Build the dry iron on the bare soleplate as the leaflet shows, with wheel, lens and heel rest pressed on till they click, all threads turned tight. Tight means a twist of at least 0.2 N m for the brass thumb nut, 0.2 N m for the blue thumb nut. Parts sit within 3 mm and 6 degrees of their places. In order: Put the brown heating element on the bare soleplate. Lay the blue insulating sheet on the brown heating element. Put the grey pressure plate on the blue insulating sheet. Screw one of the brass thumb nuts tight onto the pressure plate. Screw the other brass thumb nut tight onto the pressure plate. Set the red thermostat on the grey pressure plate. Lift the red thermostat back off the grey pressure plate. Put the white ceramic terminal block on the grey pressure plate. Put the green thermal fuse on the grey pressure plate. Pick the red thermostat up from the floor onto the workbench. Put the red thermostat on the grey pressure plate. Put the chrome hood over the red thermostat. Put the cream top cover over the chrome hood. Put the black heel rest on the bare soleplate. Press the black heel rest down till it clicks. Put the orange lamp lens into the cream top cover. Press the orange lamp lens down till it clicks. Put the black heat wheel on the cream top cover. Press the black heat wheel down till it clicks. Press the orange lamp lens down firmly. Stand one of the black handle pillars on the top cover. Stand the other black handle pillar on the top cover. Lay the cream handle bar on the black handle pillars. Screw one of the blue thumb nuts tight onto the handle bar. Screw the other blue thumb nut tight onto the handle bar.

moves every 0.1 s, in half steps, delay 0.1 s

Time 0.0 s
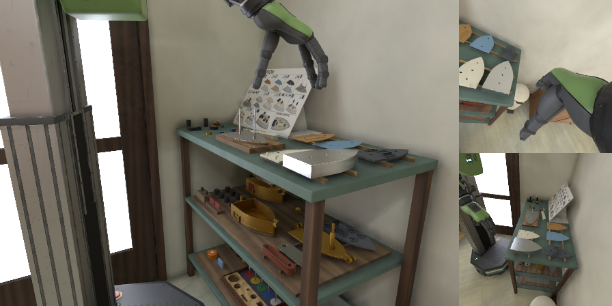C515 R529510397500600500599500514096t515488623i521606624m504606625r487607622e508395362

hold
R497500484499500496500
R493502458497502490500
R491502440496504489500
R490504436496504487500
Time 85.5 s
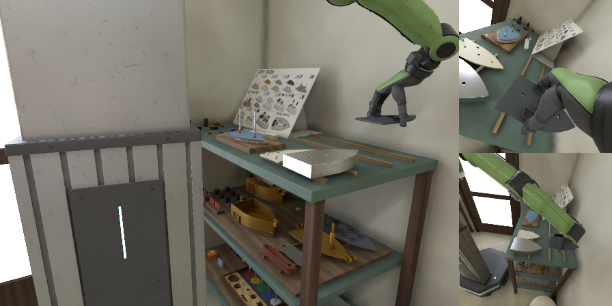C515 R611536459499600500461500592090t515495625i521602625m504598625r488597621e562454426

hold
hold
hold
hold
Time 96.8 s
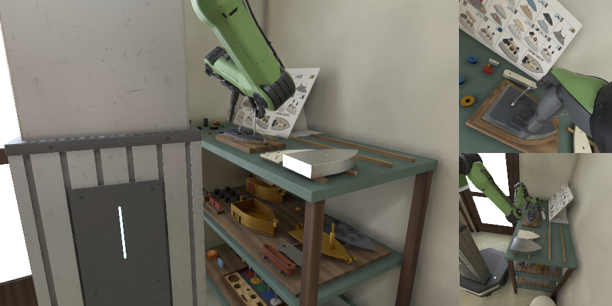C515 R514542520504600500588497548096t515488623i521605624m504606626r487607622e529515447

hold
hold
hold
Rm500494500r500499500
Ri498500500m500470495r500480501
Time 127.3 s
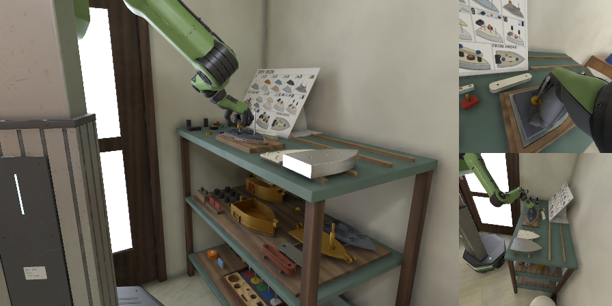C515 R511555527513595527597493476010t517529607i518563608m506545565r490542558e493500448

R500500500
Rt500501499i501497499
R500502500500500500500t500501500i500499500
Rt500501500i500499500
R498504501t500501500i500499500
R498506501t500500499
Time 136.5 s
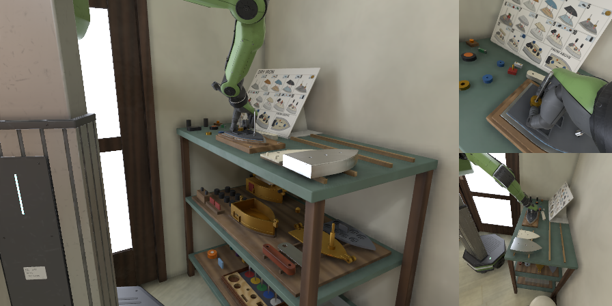C515 R511559528478596518568502573014t517525606i518565608m506544574r490540566e515459451

R499498496510546491500t500504500i500498500
R498498494512572486500t500501500i500499500
R499498498509588489500t501503499i501497499m500500499r500500499
R497500503503594495500t501506497i501494497m500500497r500500497
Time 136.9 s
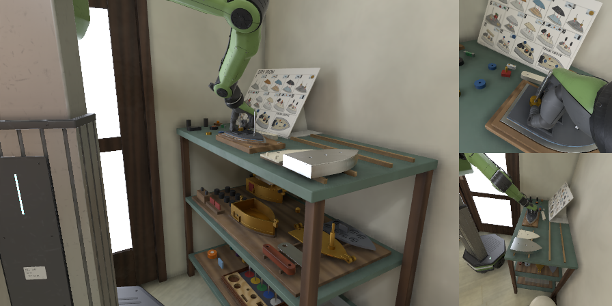C515 R512558527494595530590493542012t516527607i518564608m506544574r490540566e507479441

R495502506499594503500t501507497i501494497
R497502505500594506500t502508497i501493498m500500497r500500497
R502500506501594508500t503508497m500500497r500500497
R502500506502596506500m500500497
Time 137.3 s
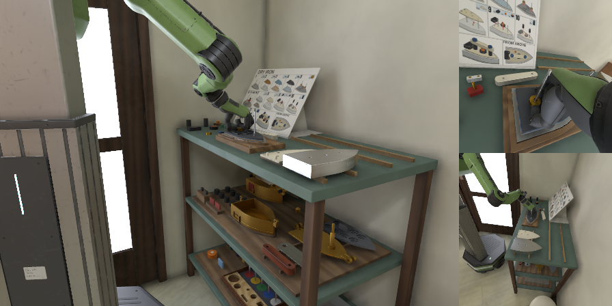C515 R511558527512595528597495475010t515528607i518562607m507544570r490540562e490503450

R502502506501586504500t502504498i501496498m500500499r500500499
R504502507501568502500t500500499i500500499m500500502r500500502
R506502505500536500500t500498499i500501499
R508500504500496500500t500496500i499502500
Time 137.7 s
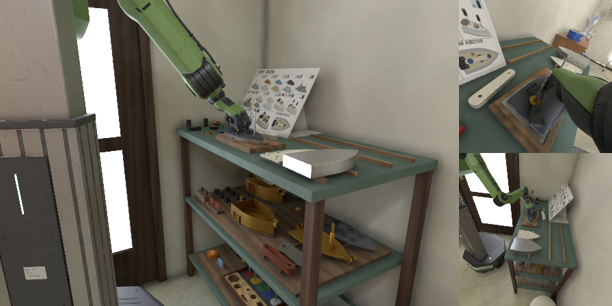C515 R511558527523596519569498428010t514529607i518563607m507544569r490540562e483509464

R506500500500456500500t500496500i499503500
R506500498499426498500i500502500
R503500497498412494500t500499500
R502500499498406492500
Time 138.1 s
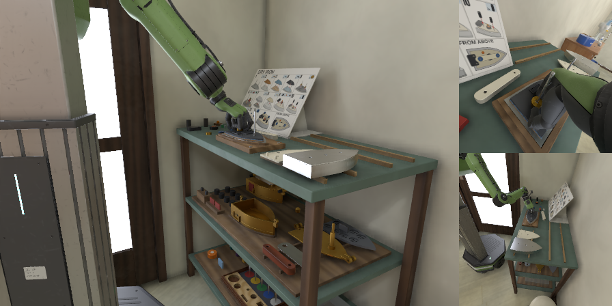C515 R512558527516596525590496458016t514524607i518566607m507544570r490541563e490503451

R501500502499406492500
R501500502500406494500
R503500501500406500500
R503502501499408509500
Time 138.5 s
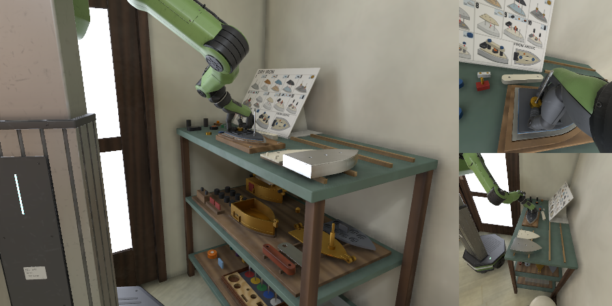C515 R512558528501595530596491526016t515524607i518566607m507544570r490541563e506481441

R501502504492418515500t503505500i500497501m500500504r500500504
R499502504488434514500
R499500503490462509500
R498500501500502500500t501500499i500500499
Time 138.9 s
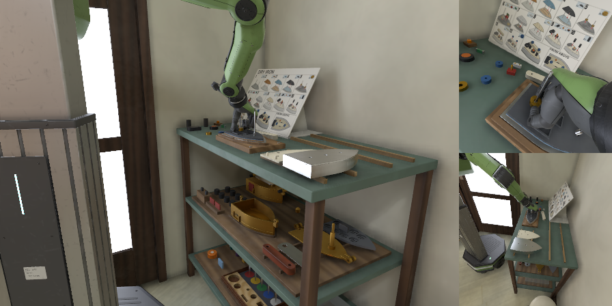C515 R511559527480596520572500570012t517527607i518564608m507544573r490540566e515461449

R499498498508540493500t500503498i500497498m500500498r500500498
R499496496513570488500t501506497i501494497m500500497r500500497
R499498498508586487500t501507497m500500497
R498500501502592493500t501508497i501494498m500500497r500500497
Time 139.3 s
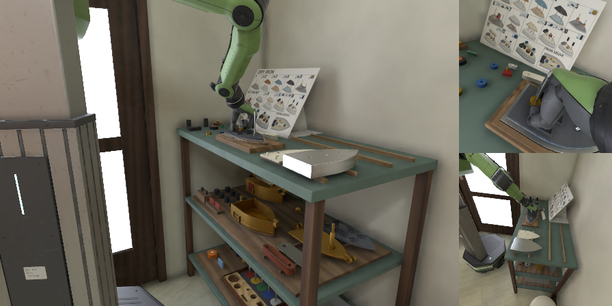C515 R512558527492595530589493545010t517528606i518562607m507544572r490541564e507478441

R497500503498592501500m500500497r500500497
R499502504500594506500t501508497i501493497m500500497
R501502504501596508500m500500497r500501497
R501500504502594508500m500500497
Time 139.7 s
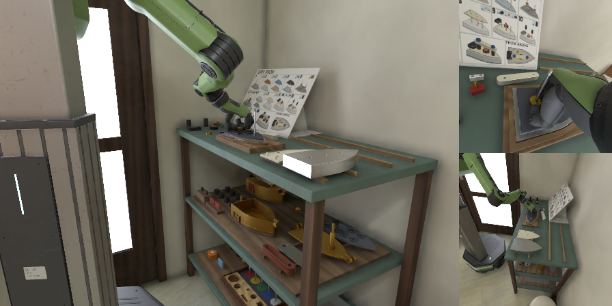C515 R511558527511595528597495478010t516529607i518563607m507544568r490541561e491503449

R501502504501588504500t501505498i501495498m500500499r500500499
R501502504501572502500t500501499i500499499m500500501r500499501
R503502503500544500500t500499500i500501500m500500502r500499502
R505500503500502500500t500497500i500502500
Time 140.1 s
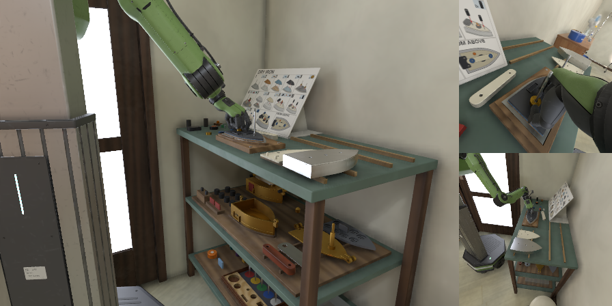C515 R511558527522596519570498428010t516529607i518564607m507544567r490541560e483509464

R506500500500464500500t500495501i499503500
R505500496499432498500t500496500
R503500497499414496500i500502500
R502500499499406492500t501500499i500502500m500500503r500500502
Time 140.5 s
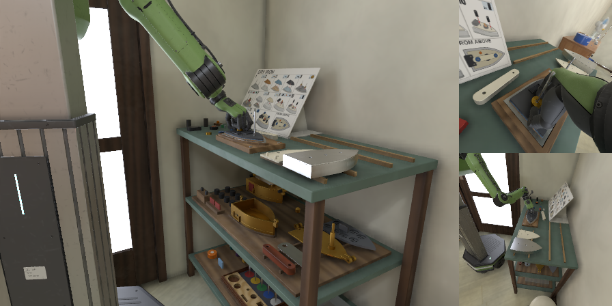C515 R512558527516596524589497454016t516524607i517567607m507544568r490540561e490504452

R503500501499406492500
R503502501500406494500t501501499
R503500501501406497500t500501500
R503500501498408507500
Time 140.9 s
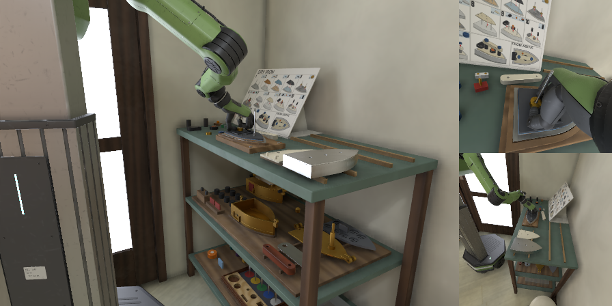C515 R512558527502595530597491522017t517525606i517568607m507544571r490540563e505482441

R501502504493414513500i500495500m500500503r500500503
R499502504488430514500
R499500503491454511500i500498501
R498500501499496503500t501504499i500499499
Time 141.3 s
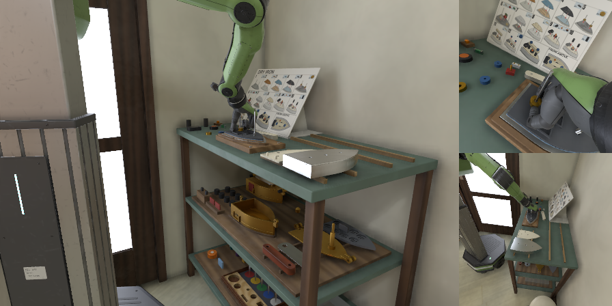C515 R511559527481596521573499569014t517525607i518565607m507544573r490540565e514462448

R499498498506534494500t501504500i500499500
R499496496511564488500t501505500
R499498498510582486500t500501499i500498499
R496500501504592492500t501504498i501496498m500500497r500500497
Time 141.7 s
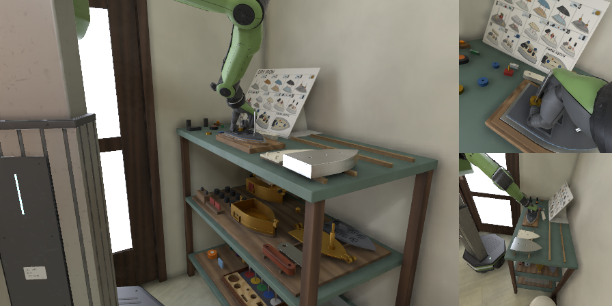C515 R512558527491595529587494548012t517527607i518564608m507544574r490540566e508476441

R497502503500594500500t501507497i501494497
R497500505500594506500m500500497
R499500504501594508500t502507497m500500497r500500497
R502500506501596508500m500500497
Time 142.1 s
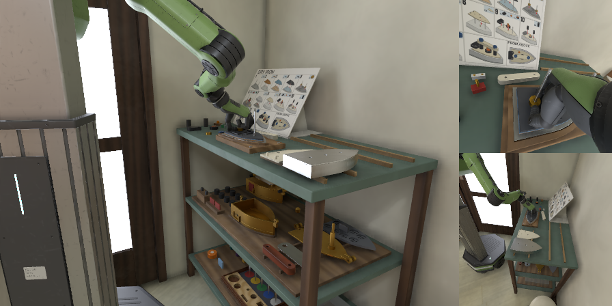C515 R511558527511595529598495482010t515528607i518562607m507544571r490540563e492502448

R502500506502592506500t502505498i501496499
R502500506501576502500t501501499i500498500m500500501r500500501
R504500505500556500500t500499500i500501500m500500502r500500502
R506500505500530500500t501497500i500502500
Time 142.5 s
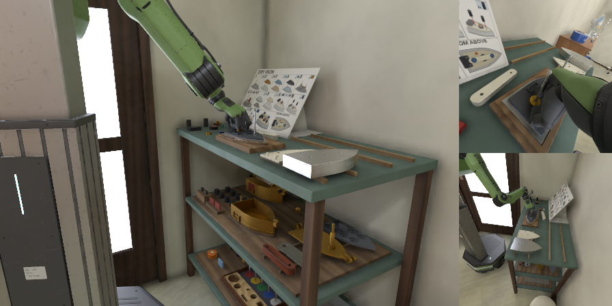C515 R511558527522596519571498429010t514529607i518563607m507544569r490540562e483509463

Rt501496500i500503500
R503502501500502500500
R500500500
R500500500500498500500t501500500i499502500m500500502r500500502
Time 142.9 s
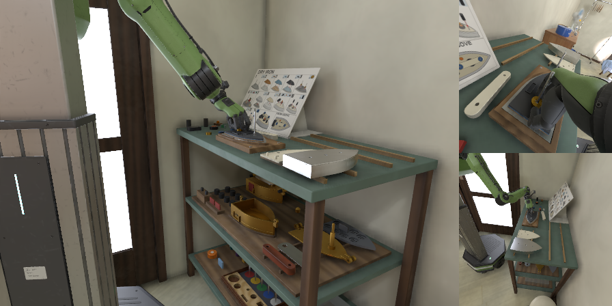C515 R512558527524596517565498424015t515525607i518565607m507544570r490540563e482510465

R502500499500482500500i499502500m500500503
R501500497500460500500t502501499r500500502
R503498497499434498500i500501500m500500502r500500502
R501500497499416496500
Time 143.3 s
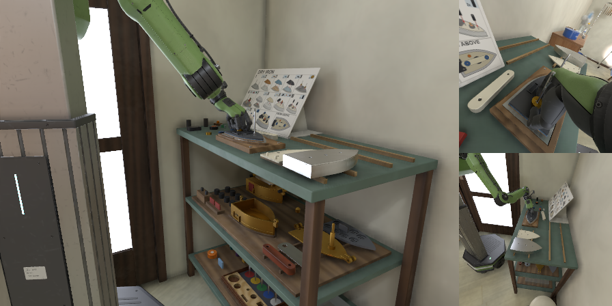C515 R512558527521596521575498433016t516525607i517568607m507544573r490540565e484509461

R502500499498408492500
R502500499498406492500
R503502501500406494500
R503502501501406497500t499501500
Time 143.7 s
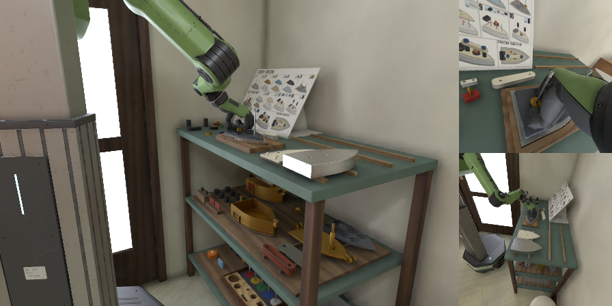C515 R512558527507595529600492501016t518525606i517568607m507544574r490540566e500491442

R504500499499406504500
R501502502493410513500t499500500i500497501
R499504504488426514500i500496501
R499500503489448512500i500496500
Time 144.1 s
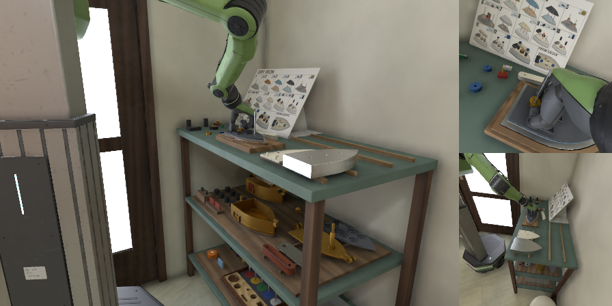C515 R512559527484596524578497563015t517525606i517567608m507544574r490540566e514462448

R498498501497486505500t500504499i500499499r500500499
R499498498506526494500t501507498i501497498m500500498r500500497
R500498494511560488500t501510497i501494497m500500497
R501498497510580486500m500500497r500500497
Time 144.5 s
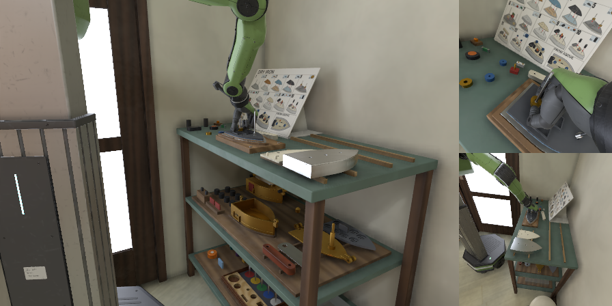C515 R511559527483596524578498563011t517528606i518563607m507544573r490540564e512468445

R498500501505590490500t501509497i501495498m500500497r500500497
R497500503499592498500m500500497
R499502504499594504500i501495498m500500497r500500497
R501502504501594508500m500500497r500501497
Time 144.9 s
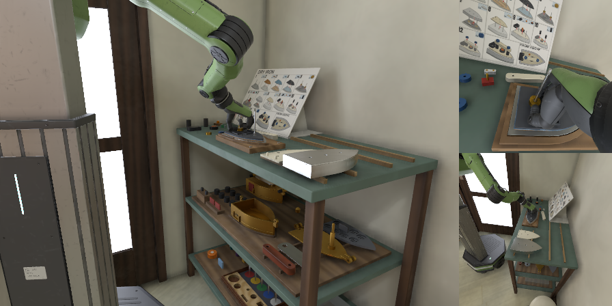C515 R511558527506595530600493502009t516529606i518563607m507544569r490540561e496496444

R504502505502594508500m500500497
R504502505502594506500t502506497i501495498r500500498
R504500505501580502500t501503499i500498499m500500501r500499500
R504502505500558500500t500499500i500501500r500499501
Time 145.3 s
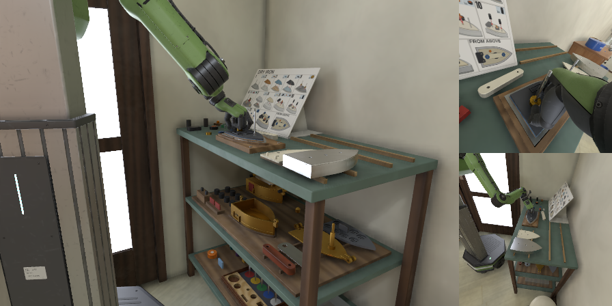C515 R511558527519596522579498439009t516529607i518563607m507544566r490541558e484509460

R505502503500518500500t500498500i500502500r500500502
R506500500500478500500t500496501i500503500
R508500498499444498500t500496500
R504500499499420496500
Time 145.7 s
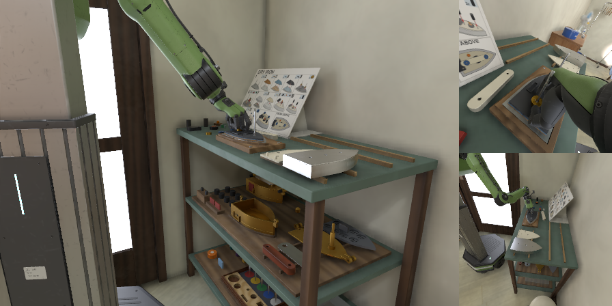C515 R512558527520596521577498436014t515526607i518566607m507544567r490541560e486507458

R502500499498408494500
R502500499499406492500
R502502499499406492500t500500499
R503500501501404496500
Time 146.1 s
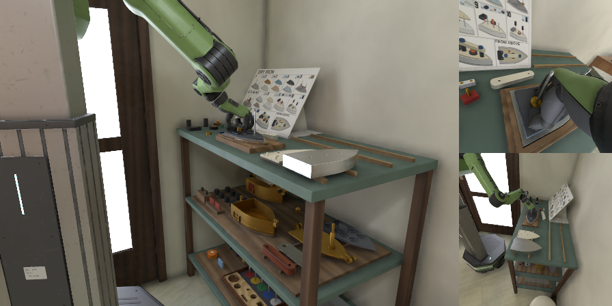C515 R512558527508595529600493497016t515524607i518567607m507544567r490541560e499492442

R503500501501406502500
R501500504495408512500t501500500i499499501m499500506r500499505
R499502504490422516500t501501500i499500500m499500507r500499506
R499502503488442514500t501503499i500497499m500500504r500500504
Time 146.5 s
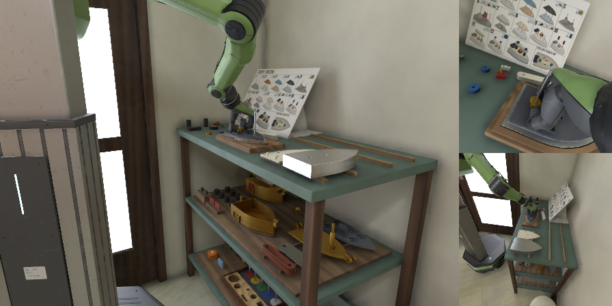C515 R512558527485596525579497561016t516524606i517567607m506544571r490540562e514464447

R499500503495478506500t501507499i501494498m500500498r500501498
R500498500505518496500t501508498i501493497r500500497
R501496496511554488500i501495498m500500497r500500497
R501496496510578486500t502507498i501495498m500500497r500500497
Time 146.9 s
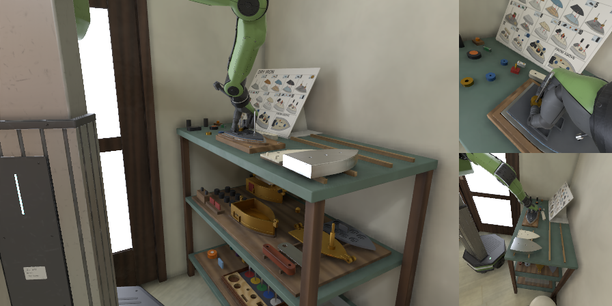C515 R511559528482596523576499565011t517528606i518563606m506544570r490540562e513466446

R499500498507590489500t501508498m500500497
R498500501501592497500t500508497i501494499m500500497r500501497
R499502503499594504500i501494498m500500497r500501497
R499502504499594509500t500508496m500500497
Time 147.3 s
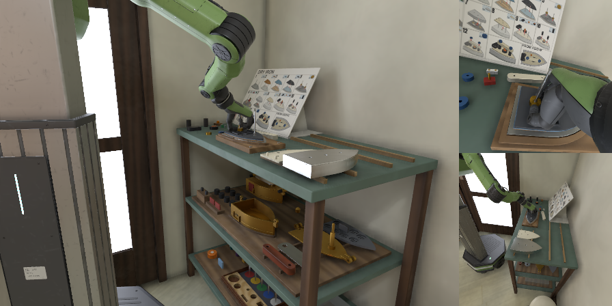C515 R511558527506595531600492506010t517529607i518563607m506544567r490541559e497495443

R501502504501594508500i501493497m500500497r500501498
R503502503502594506500i501494498m500501498
R503502503501584504500t501503498i501497499m500501500
R503502503500564500500t501500500i500500501m500500502r500499501
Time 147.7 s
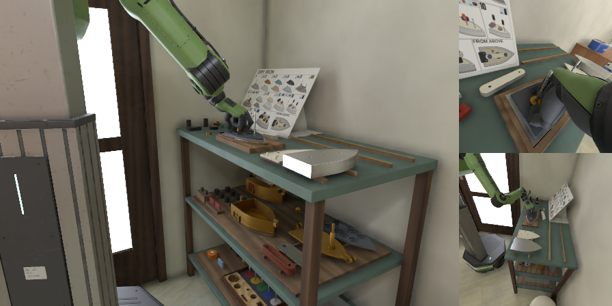C515 R511558527519596523581498441010t516529607i518563607m506544564r490542557e484509460

R504502501500528500500t501498500i500501500
R506502500500486500500t500496501i499503500
R508500498500448500500t500496500
R506500498499422496500
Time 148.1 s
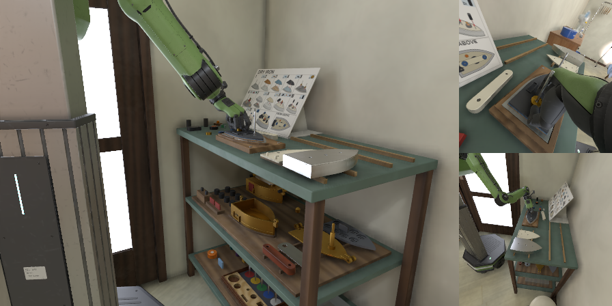C515 R512559527522596519572498431012t517527607i518565607m506544566r490541558e483509462

R502500499498410494500
R500500500498406492500
R502500499499406492500
R503500501503406495500
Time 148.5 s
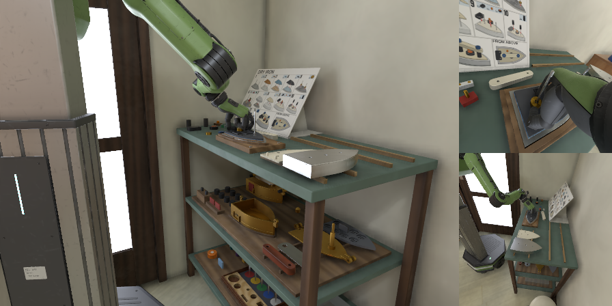C515 R512558527509595529600493494016t517524607i517567607m506544566r490541558e498494443

R503500501501406502500
R501502502495408510500
R499502504490418514500t500502499m500499509r500499508
R499502504488436514500t501504498i501497499m500499507r500499507
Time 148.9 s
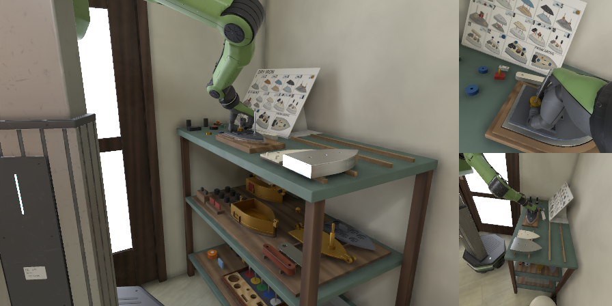C515 R512559527487596526581496558016t517524607i517567607m506544566r490541558e514465447

Rt501507498i501494498m500500503r500500503
R500498500504512499500t501508498i501493498m500500497r500500497
R499496496510548491500
R501496496510572486500t501508498i501495499m500500497r500500497
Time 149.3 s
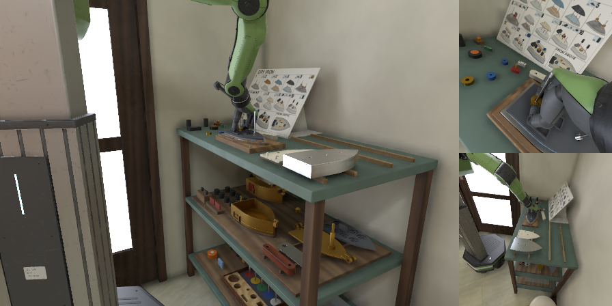C515 R511559528481596522575499567010t517528606i518563607m506543570r490540562e513465446

R499500498507586489500i501494497m500500497r500501497
R498500501503594495500t500509497i501494498m500500497
R499502503499594503500i501493497m500500497r500501497
R499502504500594506500m500500497
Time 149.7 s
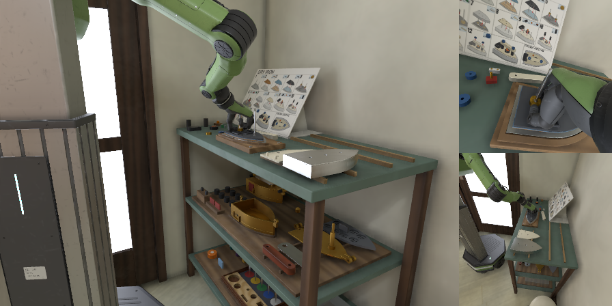C515 R511558527505595530599492509009t517529607i518563607m506543566r490541558e498494443

R501502502501594508500m500501498r500501498
R503502501502596508500
R501502504501586504500t501505498i501496499
R503502503501568502500t500501500i500499500m500499501r500499501
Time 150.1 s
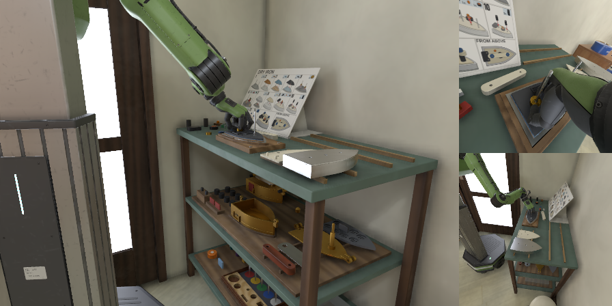C515 R511558527518596523583498444010t517529607i518563607m506544564r490542556e485508459

R503502503500544500500t500498500i500501500
R504500501500522500500t500497500i499503500
Rt500495501i499504500
R502500499t500497500
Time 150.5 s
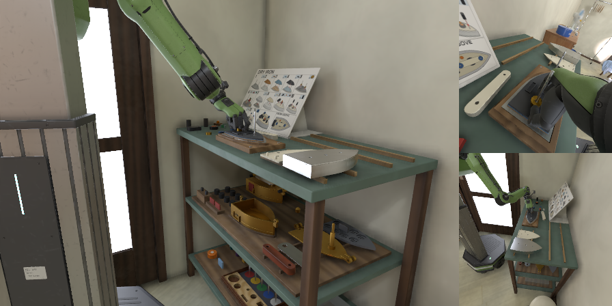C515 R512559527524596517564498423012t516527607i517565608m506543565r490541557e482510465

Ri500501500
R500500500500490500500t501500499i500501500m500500504r500499504
R502500499500472500500t501501499m500500506r500499506
R503500497500450500500m500500506
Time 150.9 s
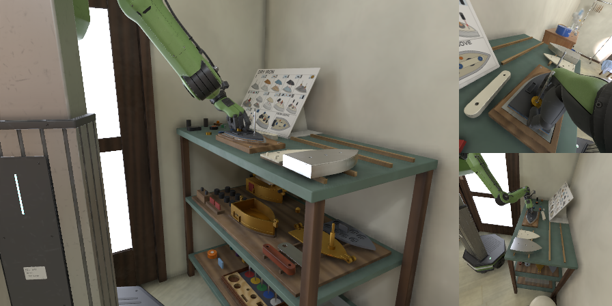C515 R512559527523596518566498425016t516524607i517568608m506543566r490541558e482510465

R503500497499428498500m500501505r500500505
R502500499498412494500
R502500499498406492500
R502500499499406492500m500500501
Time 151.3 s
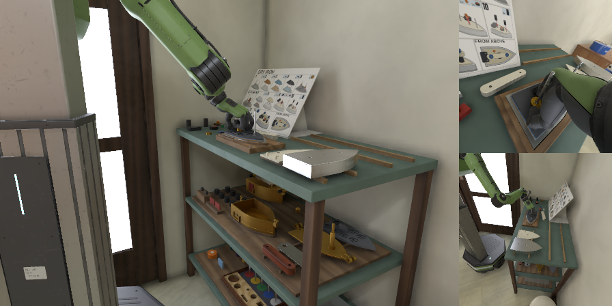C515 R512558527512596527596495474016t518525607i517568608m506543573r490540565e494500447

R502500499500406494500
R503502501500406500500
R503502501497408509500t499501500
R501502502492416515500t499500500i500495500m500500501r500500501
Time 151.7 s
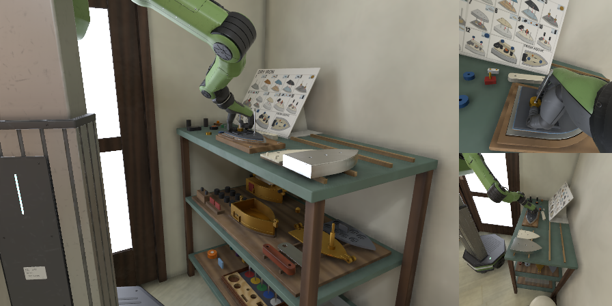C515 R512558527498595530594491533016t518525607i517568608m506543574r490540565e506481441

R499500504488434516500
R499498503490462509500t500501500i500499500
R500498500500502500500t500505499i500498499m500500499r500500499
R499498496510540491500t501508498i501496498m500500497r500500497
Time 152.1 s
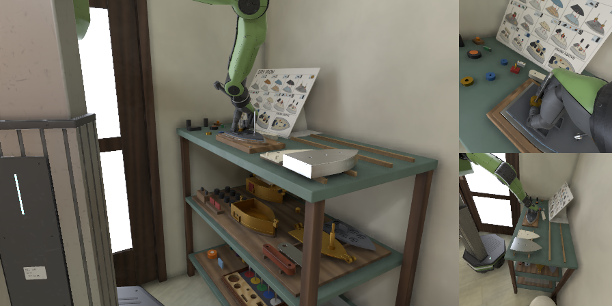C515 R511559527478596518568503573014t517526607i517565608m506543574r490540566e515459451

R499498496512568486500t501509497i501493497
R499498498508584487500m500500497r500500497
R499500503505592494500t501509497i501494498m500500497r500500497
R497502505501594502500m500500497
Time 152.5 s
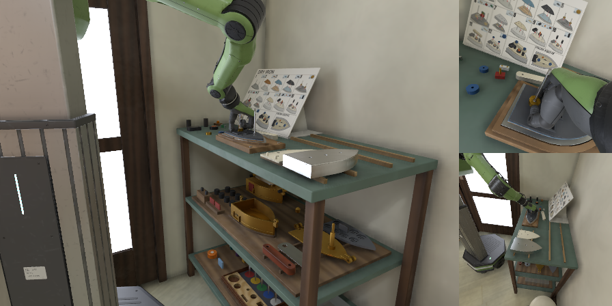C515 R512558527499595531595492530010t516528606i518562607m506543571r490540563e503486440

R500502506500594506500m500500497r500501497
R502502506501596508500t503509496m500500497r500501497
R504502505501596508500m500500497
R504502505502590506500t502506497i500496498m500500499
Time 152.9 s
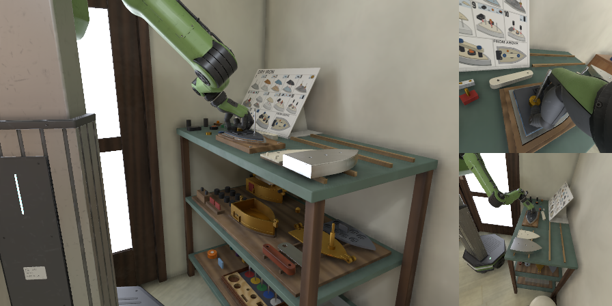C515 R511558527515595526592496461009t515529607i518563607m506543567r490541559e488506454

R504502505501572502500t501501499i500499500m500500501r500500501
R506502505500544500500t500499500i500501500m500500502
R508502504500502500500t501497500i500502500
R509502501500464500500t500495500i499504500
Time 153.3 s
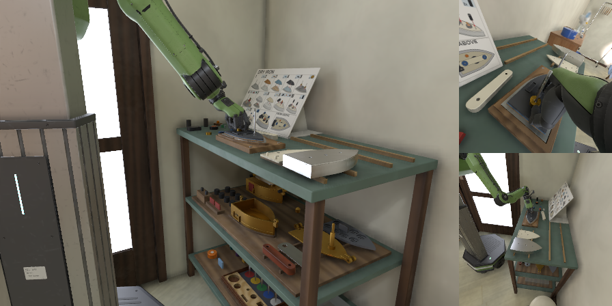C515 R511558527523596518568498427010t514528607i518564607m506543567r490541559e483509463

R508502498499432498500
R504500499499414496500i500502500
R502500499498406492500
R500500500499406492500
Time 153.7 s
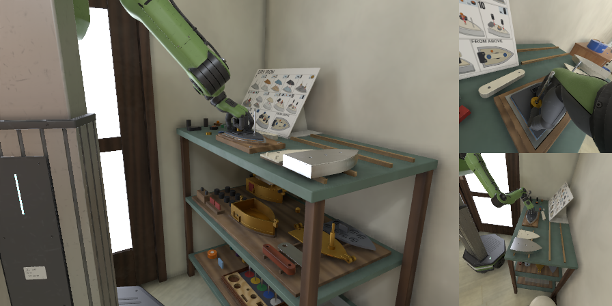C515 R512558527513595527595495470016t514524607i517567607m506543568r490541559e493501447

R501502502500406494500t501501500m500500501r500499502
R503502501501406497500
R502500499498408507500
R501502502493414513500t502505500i500496501m500500506r500500505
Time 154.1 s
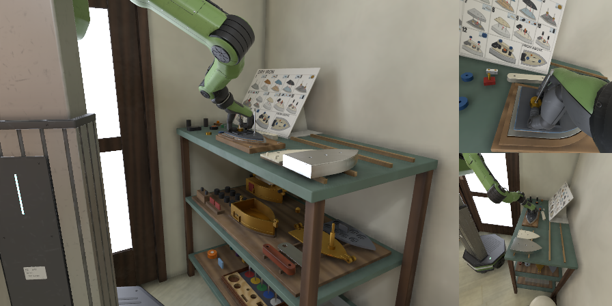C515 R512559527496595530592492538016t515525607i518567607m506543569r490540561e510474442

R501502504488430514500
R501500502489454512500
R501500502499494503500t500499499i500499499
R502498499508534493500t500502498i501497498m500500499r500500499
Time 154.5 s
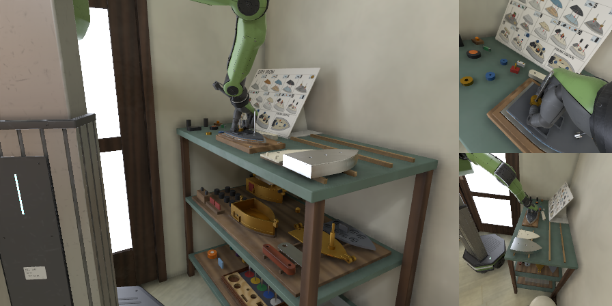C515 R511559527477596517567503574011t518527607i517565608m506543574r490540566e515459451

R501498496513564488500t500506497i501494497m500500497r500500497
R499498498510582486500t500506498
R498500501504592492500t500504498i500497499m500500497r500500497
R497500503500594500500i500498499m500500497r500500497
